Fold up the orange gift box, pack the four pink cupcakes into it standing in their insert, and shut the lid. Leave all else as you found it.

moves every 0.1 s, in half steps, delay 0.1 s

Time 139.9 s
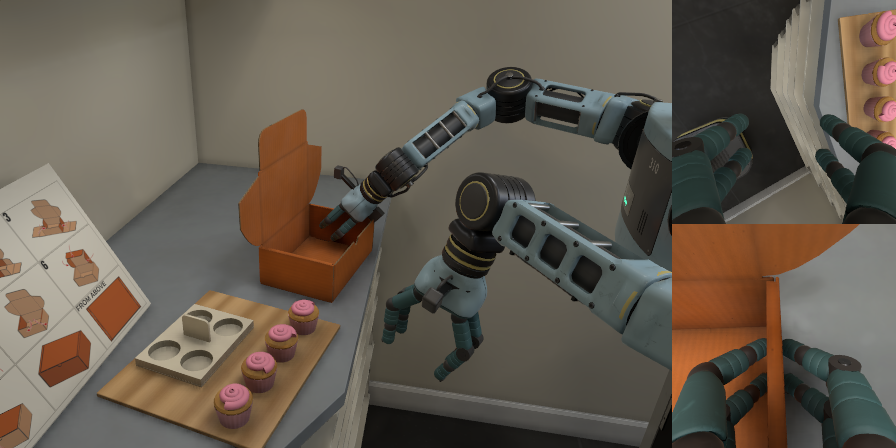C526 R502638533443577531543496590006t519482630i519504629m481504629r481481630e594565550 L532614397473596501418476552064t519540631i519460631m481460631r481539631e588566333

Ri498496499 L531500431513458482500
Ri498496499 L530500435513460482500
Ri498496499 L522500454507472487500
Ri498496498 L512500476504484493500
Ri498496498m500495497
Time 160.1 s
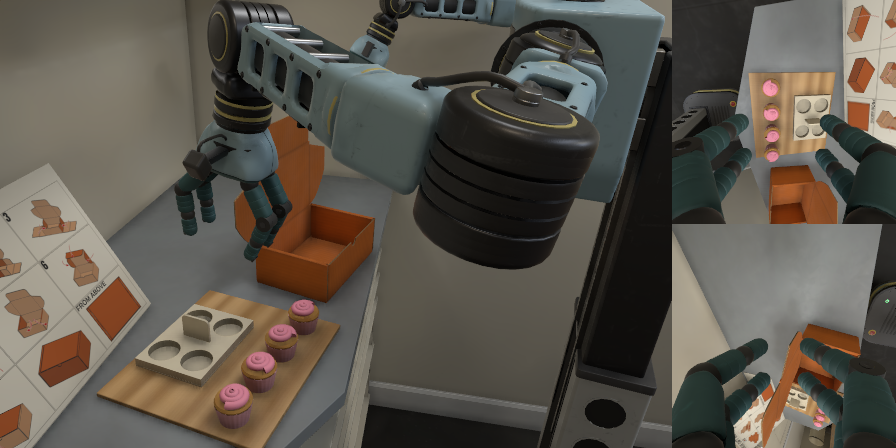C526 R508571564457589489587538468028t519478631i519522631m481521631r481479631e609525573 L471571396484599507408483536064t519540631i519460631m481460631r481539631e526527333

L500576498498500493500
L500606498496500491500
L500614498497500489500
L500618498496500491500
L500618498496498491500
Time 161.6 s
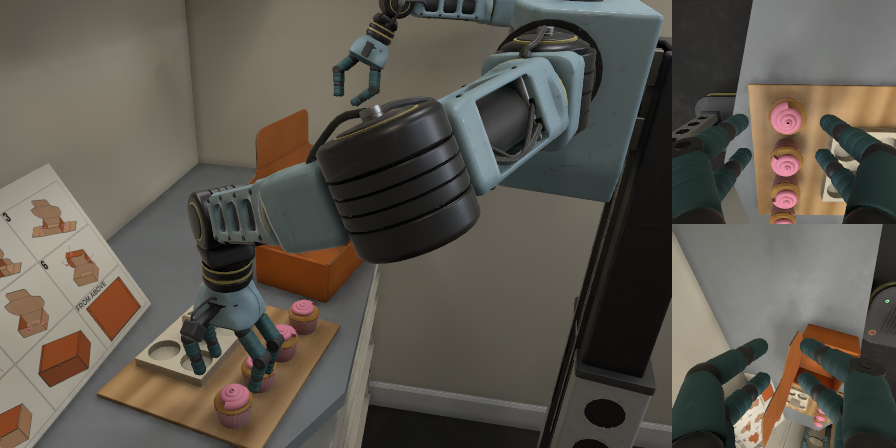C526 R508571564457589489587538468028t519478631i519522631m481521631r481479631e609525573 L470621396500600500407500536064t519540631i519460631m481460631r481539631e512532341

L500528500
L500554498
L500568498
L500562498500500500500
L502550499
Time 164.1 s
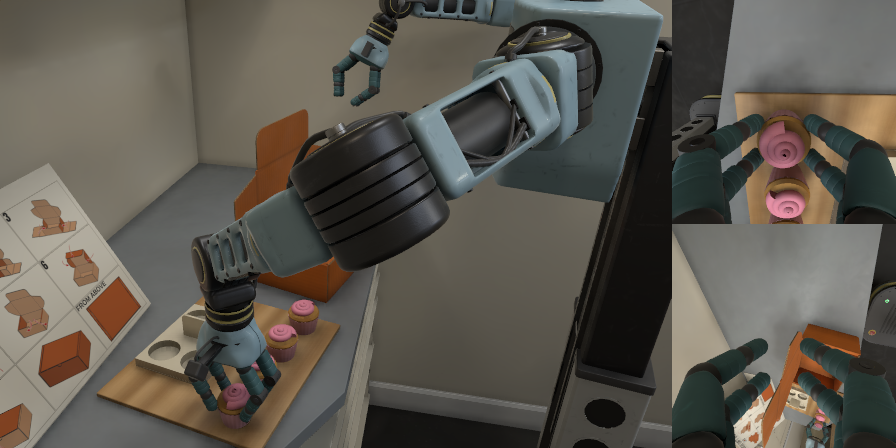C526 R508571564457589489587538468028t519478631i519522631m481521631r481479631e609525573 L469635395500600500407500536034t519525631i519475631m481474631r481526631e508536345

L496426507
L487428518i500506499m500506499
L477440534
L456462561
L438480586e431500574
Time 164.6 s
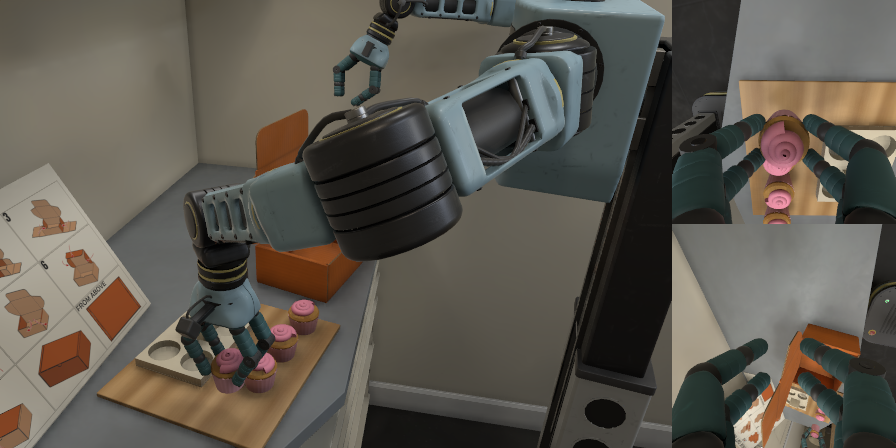C526 R509571564457589489587538468028t519478631i519522631m481521631r481479631e609525573 L467621399500600500407500536032t519524631i519476631m481475631r481525631e509533343

L426490601e421502594
L428498600
L446512579
L464526553
L484526525
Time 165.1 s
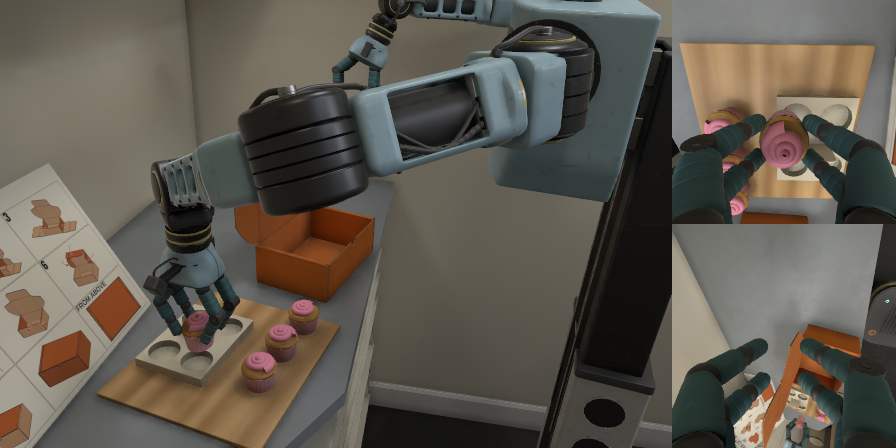C526 R508571565457589489587538468028t519478631i519522631m481521631r481479631e609525573 L452622419501600500407501536032t519524631i519476631m481476631r481525631e494535363

hold
hold
L502500499
hold
hold
hold
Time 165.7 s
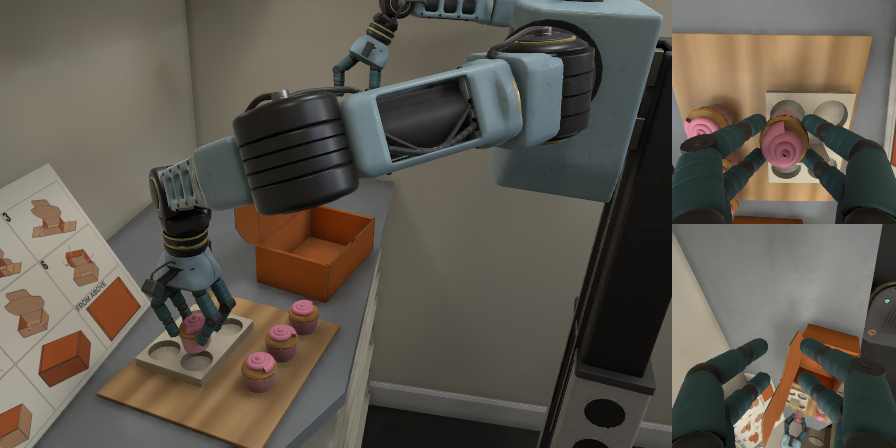C526 R508571564457589489587538468028t519478631i519522631m481521631r481479631e609525573 L451624420500600500407500536031t519524631i519476631m481476631r481525630e493536365

hold
L501498496
L501498494
hold
hold
L502500499
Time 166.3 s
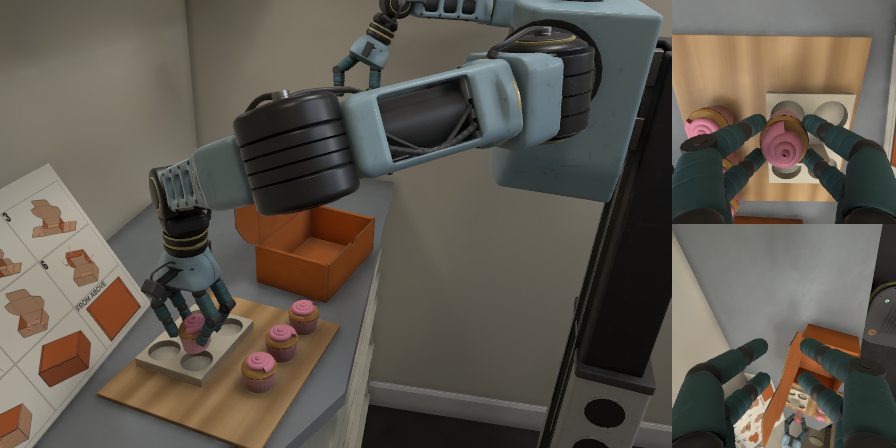C526 R508571564457589489587538468028t519478631i519522631m481521631r481479631e609525573 L451624420500600500407500536031t519524631i519476631m481476631r481524630e493536364

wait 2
L502522500
L501542502
L501552502
L500548502
L502538499
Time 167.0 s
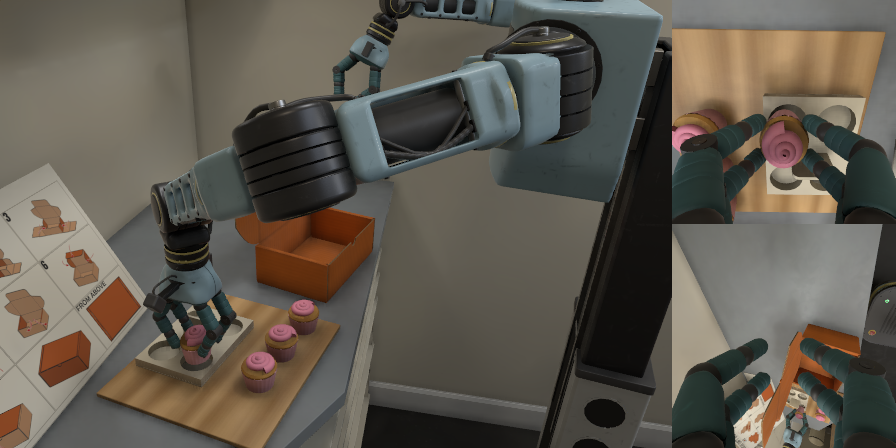C526 R508571565457589489587538468028t519478631i519522631m481521631r481479631e609525573 L451631420501600500407501536031t519524631i519476631m481476631r481524630e493539366

L502528499500500502500t500498499i500503499m500504499r500496499
L502516499t500499500i500501500m500501500r500499500
Lt500501500i500499500m500499500r500501500
Lt500503500i500497500m500497500r500503500
Lt500505500i500495500m500495500r500505500
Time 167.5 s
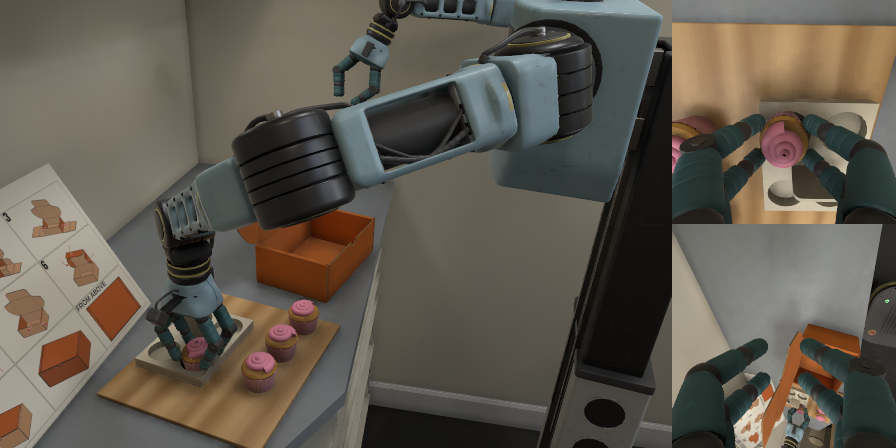C526 R508571564457589489587538468028t519478631i519522631m481521631r481479631e609525573 L451636420500600500407500536034t519525631i519475631m481474631r481526631e492541369

Lt500506500i500493500m500494500r500506500
Li500495500m500496500r500504500
hold
L502496499i500499500
L502484499
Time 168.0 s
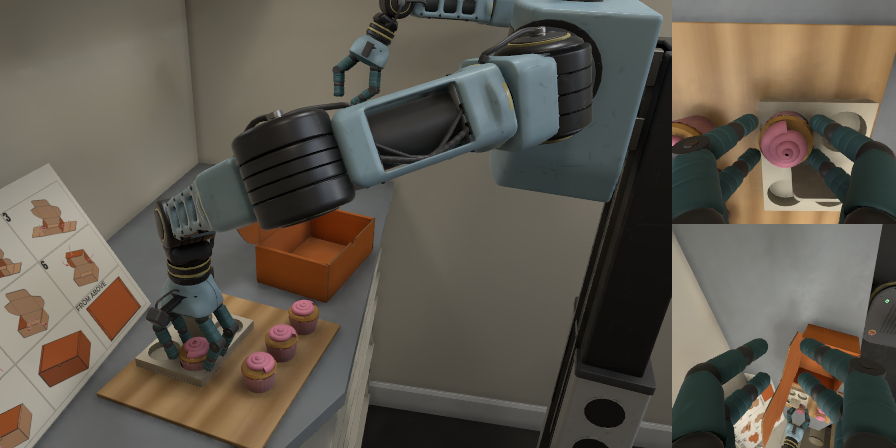C526 R508571565457589488587538468028t519478631i519522631m481521631r481479631e609525573 L451635420500600500407500536046t519531631i519469631m481469631r481531631e492541368

L502470499t500503500i500497500m500497500r500503500
L502452499
L501440496t500506500i500494500m500494500r500506500
L505442497t500507500i500493500m500493500r500507500
L509452496m500494500
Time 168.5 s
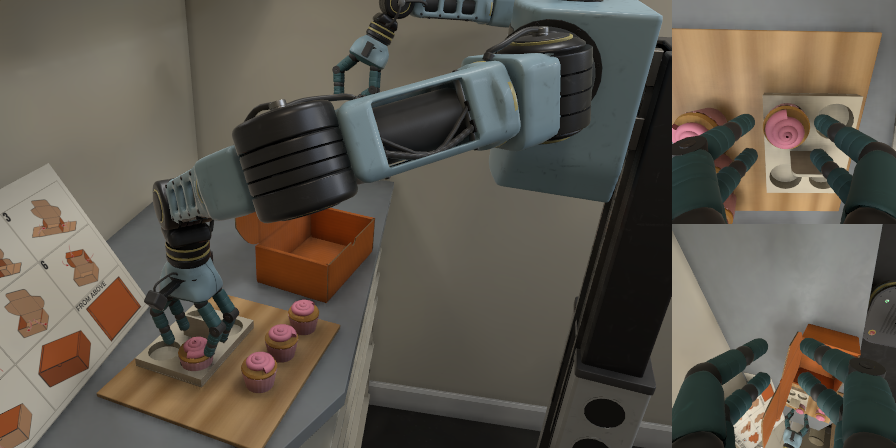C526 R508571564457589488587538468028t519478631i519522631m481521631r481479631e609525573 L451626420499600500407500536057t519537631i519464631m481464631r481536631e493537365

L524468494
L540480487
L565488479
L587492472e528488451
L609494467e537486443
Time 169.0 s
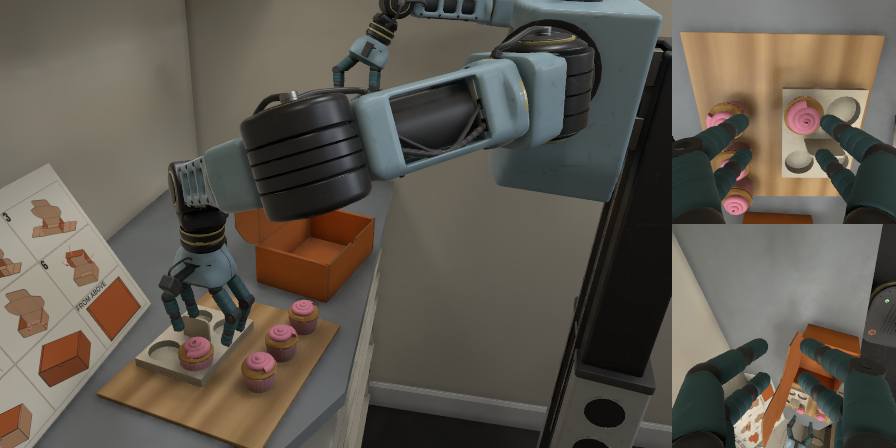C526 R508571565457589488587538468028t519478631i519522631m481521631r481479631e609525573 L458622418499600500407499536063t519540631i519461631m481461631r481539631e495535360

L618496465
L591498475
L551500486
hold
hold
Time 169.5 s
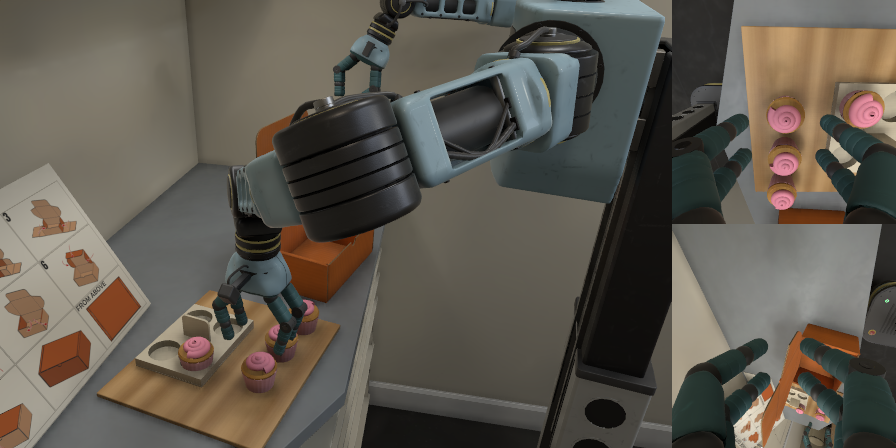C526 R509571564457589489587538468028t519478631i519522631m481521631r481479631e609525573 L476621413499600500407499536063t519540631i519461631m481460631r481539631e503533349

hold
hold
L503526497
L501554496
L499568498500500498500
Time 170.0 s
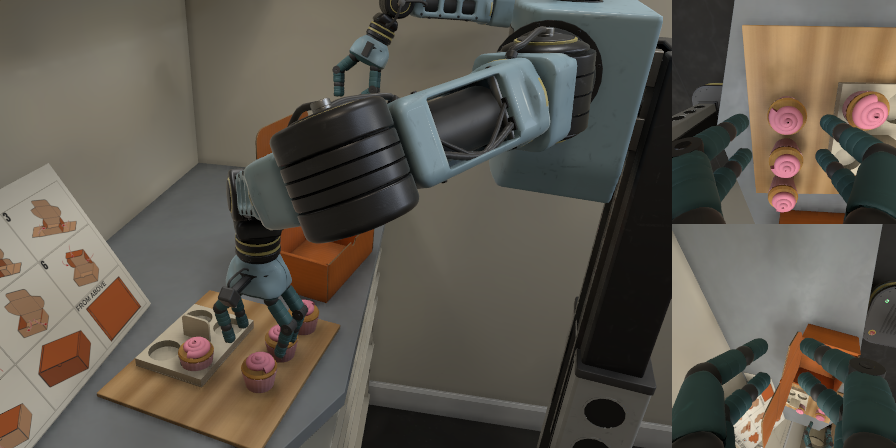C526 R509571564457589489587538468028t519478631i519522631m481521631r481479631e609525573 L476625413500600500407500536063t519540631i519460631m481460631r481539631e502535350

L499564498
L500552498
L502540499
hold
L502510499
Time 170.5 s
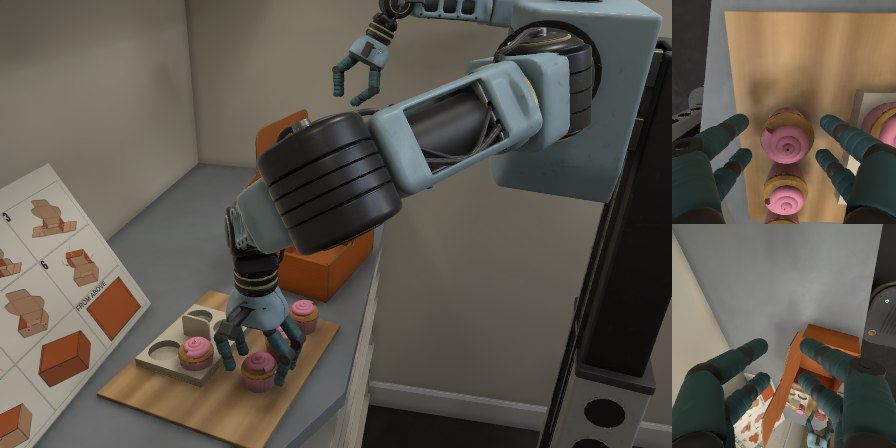C526 R508571564457589489587538468028t519478631i519522631m481521631r481479631e609525573 L476635413501600500407501536063t519540631i519460631m481460631r481539631e500538354

hold
Lt500494500i500505500m500505500r500494500
hold
Lt500494500i500505500m500505500
Lt500495500i500505500m500505500r500495500
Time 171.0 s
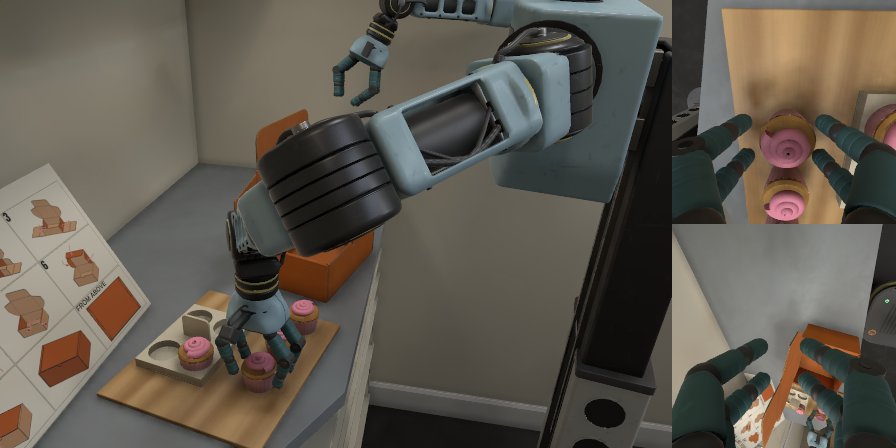C526 R508571565457589489587538468028t519478631i519522631m481521631r481479631e609525573 L476636413501600500407501536054t519534631i519465631m481465631r481535631e500539354

Lt500495500i500505500m500505500r500495500
Lt500495500i500505500m500505500r500495500
Lt500496500i500505500m500505500r500495500
Lt500496500i500505500m500505500r500496500
Lt500496500i500505500m500505500r500496500
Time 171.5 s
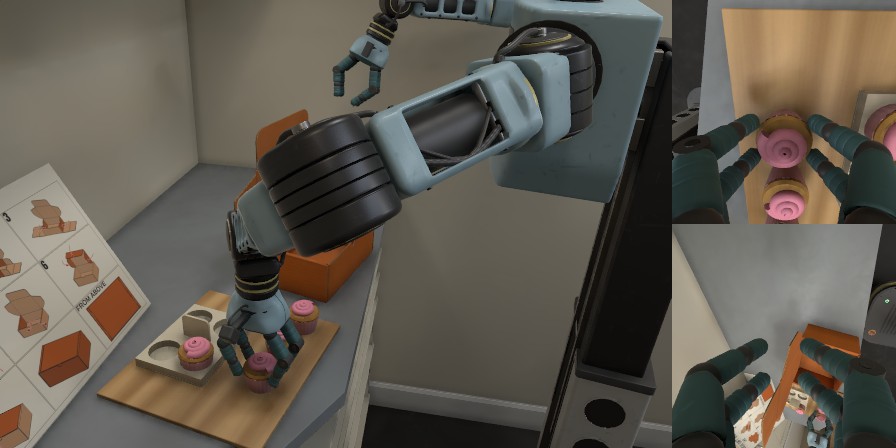C526 R508571564457589489587538468028t519478631i519522631m481521631r481479631e609525573 L476636413501600500407501536041t519528631i519471631m481471631r481529631e500539354

Lt500501500i500505500m500499500r500501500
Lt500498499i500504499m500504499r500496499
Lt500495499i500508498m500509498r500491498
L502498499i500507498
L502486499
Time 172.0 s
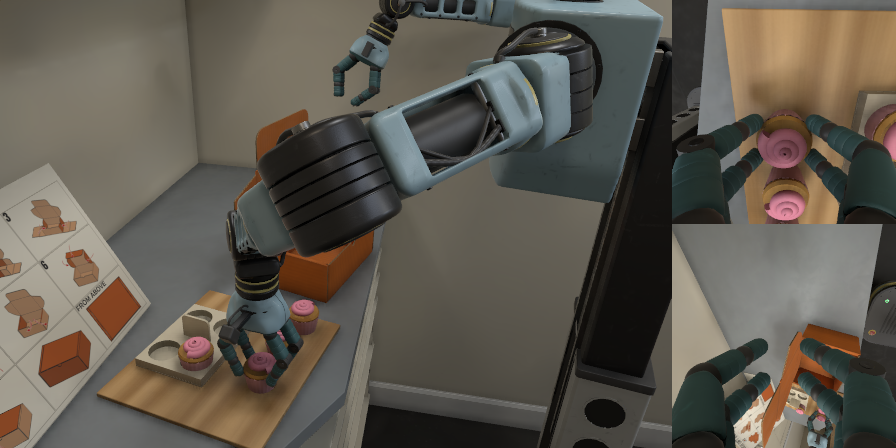C526 R508571564457589489587538468028t519478631i519522631m481521631r481479631e609525573 L476636413501600500407501536036t519526630i519474631m481473631r481527631e500539354

L502470499
L500452500
L498440501
L489432503
L478432507m500506499
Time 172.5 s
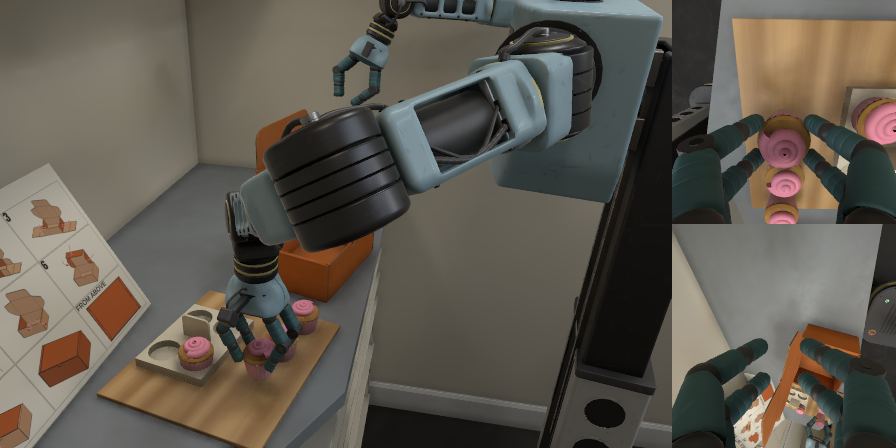C526 R508571564457589488587538468028t519478631i519522631m481521631r481479631e609525573 L475627413500600500407500536034t519525630i519475630m481474631r481526630e502536351

L458450512r500494499e489482510
L442472519e473488533
L417488527
L397496533
L384496537
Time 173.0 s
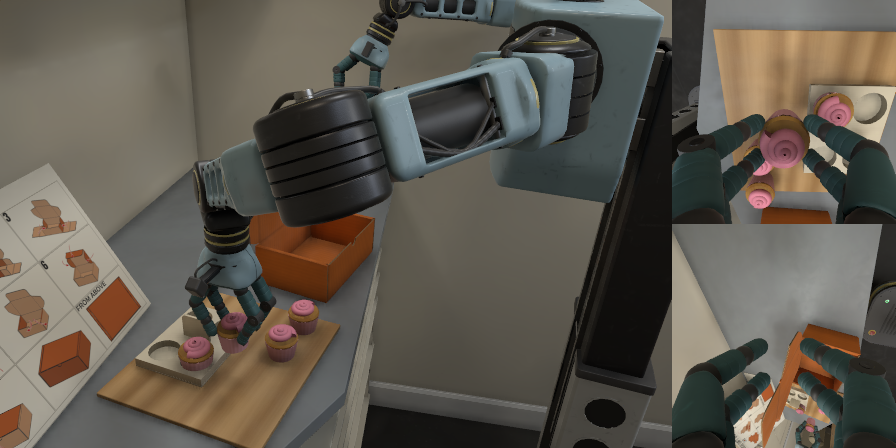C526 R508571564457589489587538468028t519478631i519522631m481521631r481479631e609525573 L461620418501600500407501536033t519525630i519475630m481475631r481525630e497534358

L381498539
L394498536
L412500530
L437514522
L458528512
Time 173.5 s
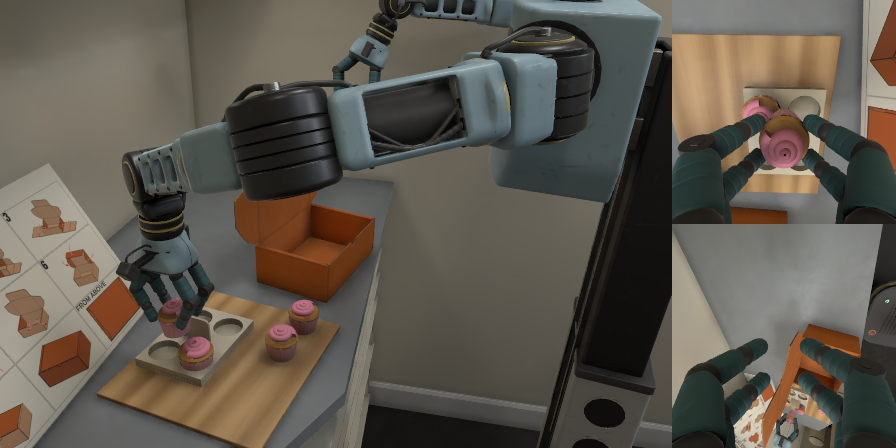C526 R508571565457589489587538468028t519478631i519522631m481521631r481479631e609525573 L441620424502600500407502536033t519525630i519476630m481475631r481525630e490536371

L478528507
hold
hold
hold
hold
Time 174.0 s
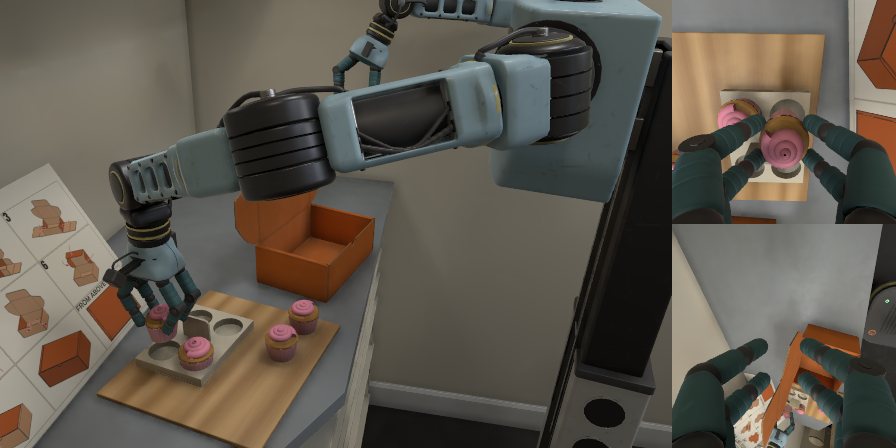C526 R508571565457589489587538468028t519478631i519522631m481521631r481479631e609525573 L437624426501600500407501536032t519525630i519476630m481475631r481525630e488539378

L500522498501500502500
L499542498
L499552498
L500546498
L502536499500500502500
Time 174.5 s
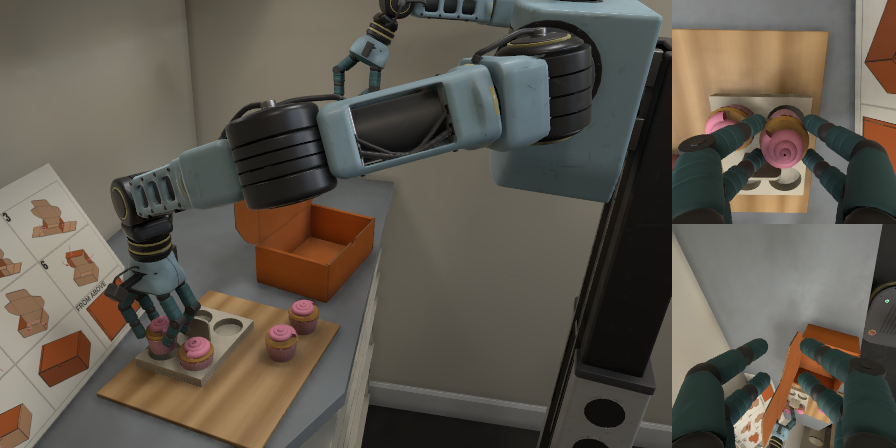C526 R508571565457589489587538468028t519478631i519522631m481521631r481479631e609525573 L436631426500600500407500536032t519524630i519476630m481475631r481525630e489542379

L502528499i500503499m500503499r500496499
L502516499t500499500i500501500m500501500r500499500
Lt500501500i500499500m500499500r500501500
Lt500504500i500497500m500497500r500503500
Lt500505500i500495500m500496500r500505500
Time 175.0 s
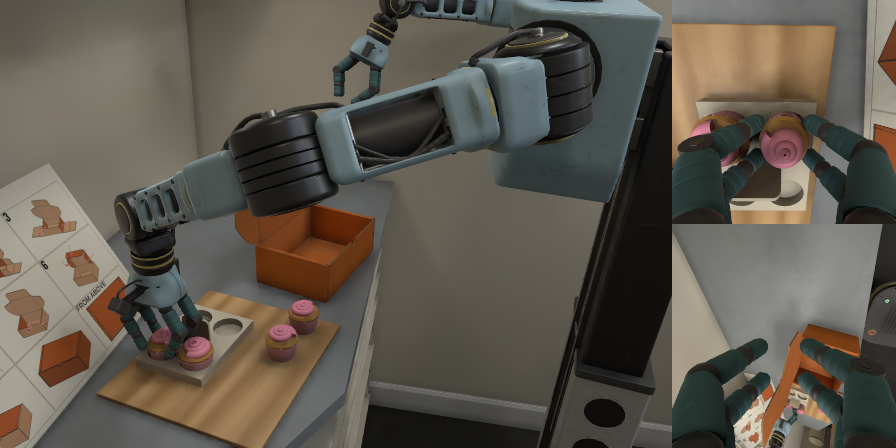C526 R508571565457589488587538468028t519478631i519522631m481521631r481479631e609525573 L436635426500600500407500536034t519525630i519475630m481474631r481526631e489545381

Li500496500m500496500r500504500
Lr500502500
Lm500497500
L502496499
L502488499
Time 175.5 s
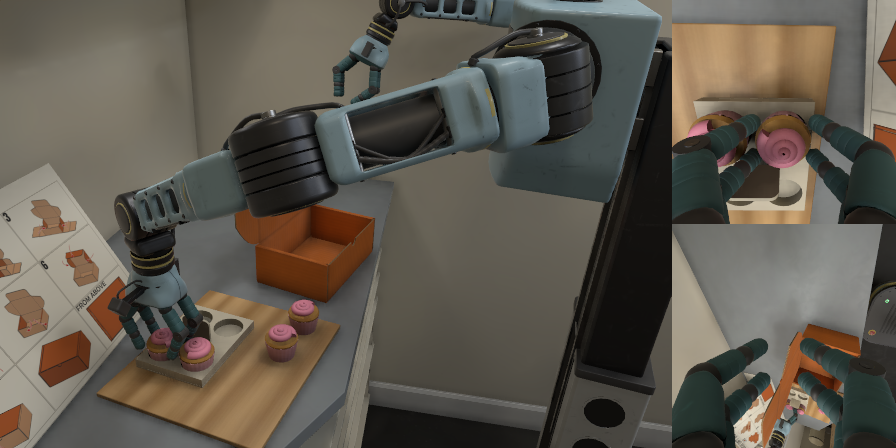C526 R508571565457589488587538468028t519478631i519522631m481521631r481479631e609525573 L436635426500600500407500536042t519530630i519471630m481471630r481530631e489545381

L502474499t500503500i500496500m500494500r500504500
L502460499t500504500m500495500
L500452498t500506501i500494501m500494501r500506501
L503446497t500508501i500492501m500493501r500508501
L503446497e497470487
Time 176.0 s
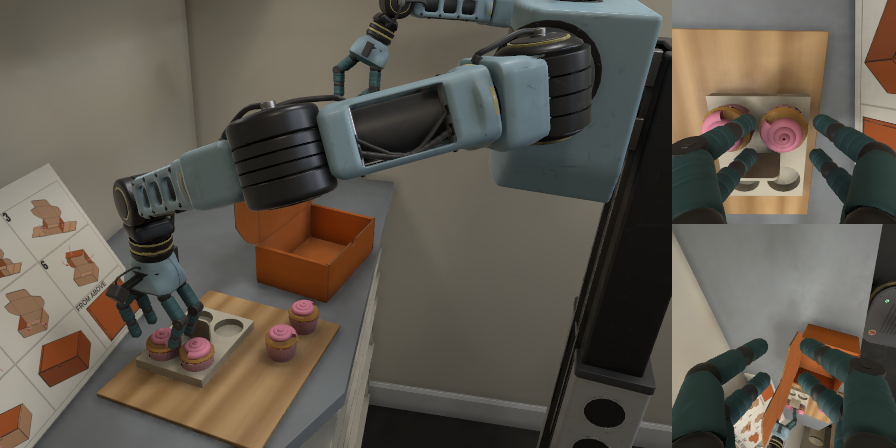C526 R508571565457589488587538468028t519478631i519522631m481521631r481479631e609525573 L436628426499600500407499536055t519536631i519465631m481464631r481536631e489541378

L507460498i500495500
L513474499
L523488499
L533492500
L545494503
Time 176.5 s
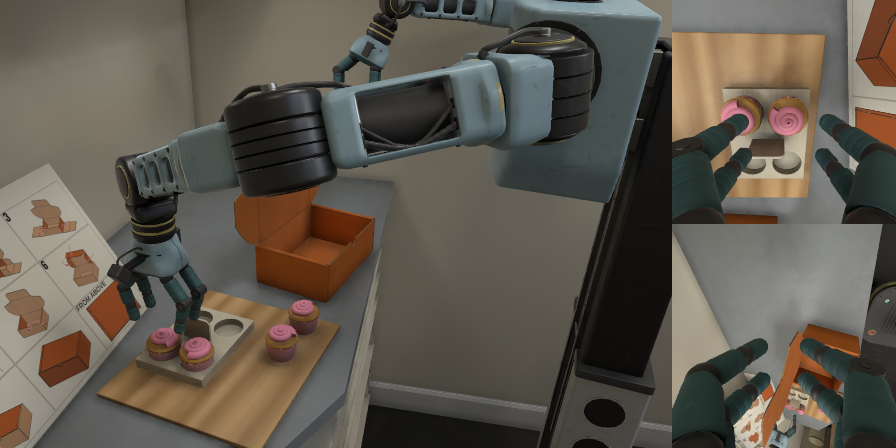C526 R508571565457589488587538468028t519478631i519522631m481521631r481479631e609525573 L439622426499600500407499536063t519540631i519460631m481460631r481539632e489537375

L555494503
L565496504
L575496504
L587498507
L595498507
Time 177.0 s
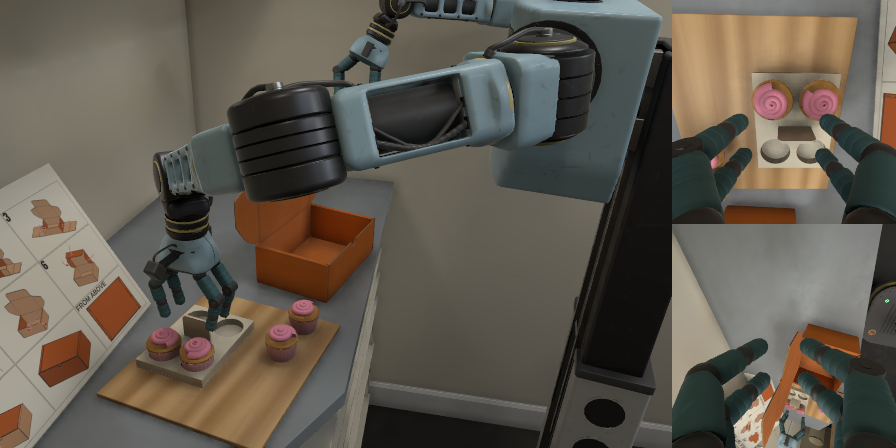C526 R508571565457589488587538468028t519478631i519522631m481521631r481479631e609525573 L453621427499600500407499536063t519540631i519460631m481460631r481539632e491535368

L605498507
L614498507
L624500508e512498476
L624500508e508496485
L591500506e504498493
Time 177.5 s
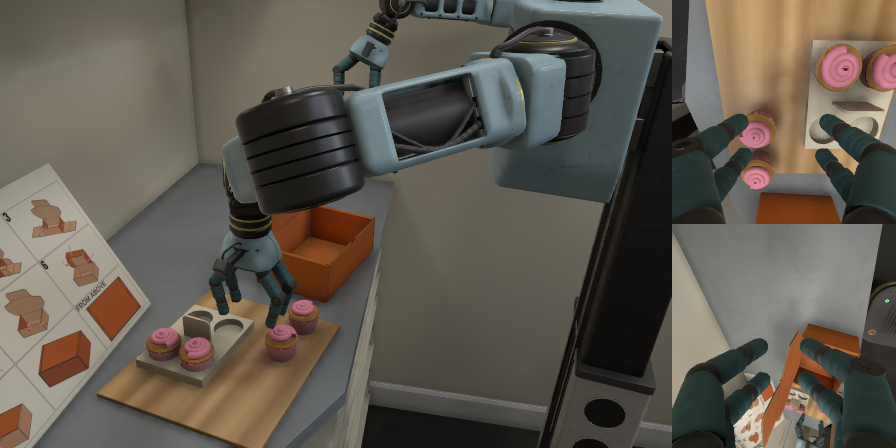C526 R508571564457589488587538468028t519478631i519522631m481521631r481479631e609525573 L474621429499600500407499536063t519540631i519460631m481460631r481539632e494535362

hold
hold
L504500499
hold
hold
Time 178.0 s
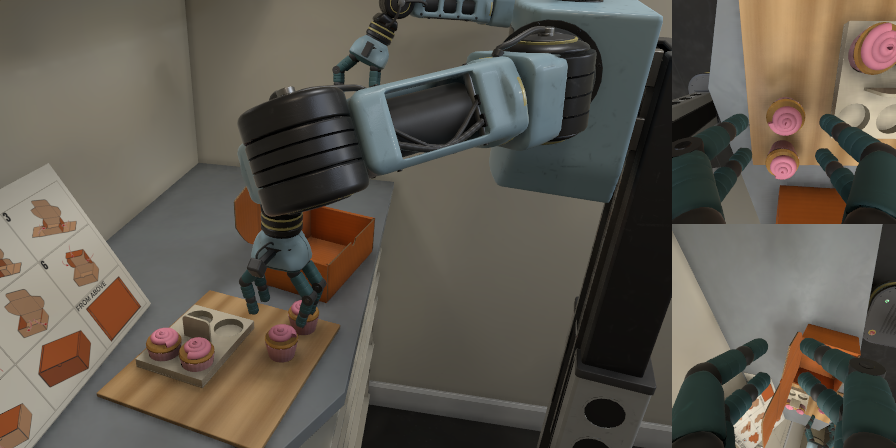C526 R508571565457589488587538468028t519478631i519522631m481521631r481479631e609525573 L483621430499600500407500536063t519540631i519460631m481460631r481539632e495535361

L502528500
L501554502500502498500
L500568502
L500562500
L500550498
